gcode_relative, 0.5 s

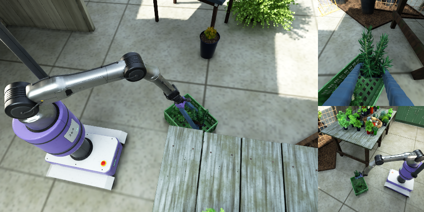R 909 379 287, 52 -8 -85, -14 -99 1, 89. Camera 861 -365 1888, -16 46 -87, 98 20 -8

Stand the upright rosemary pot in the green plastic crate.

G91 G1 X1.4 Y1.2 Z-29.7 A0.0 B0.2 C0.5 S84.8
